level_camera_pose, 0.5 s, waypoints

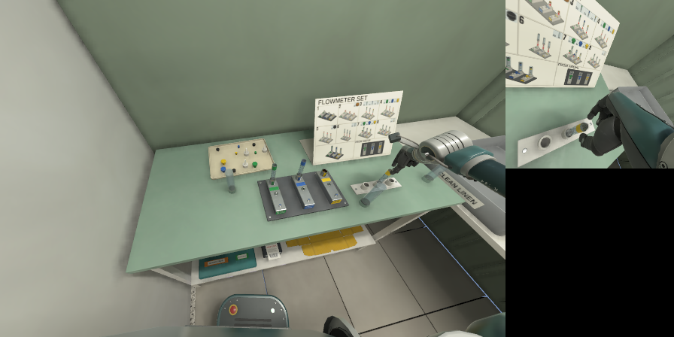R 542 499 418, 0 100 0, 56 0 83, 18, tips 15 24 124, 15 70 125, 7 44 74, -10 40 66, -22 39 59. Base. Camera 1477, 0 77 64, 100 0 0
R635625355500600500556500583018t500500500i500500500m500500500r500500500l500500500 B500500500

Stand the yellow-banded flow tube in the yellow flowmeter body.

R636630355500600500556500583012t500504500i500496500l500500499
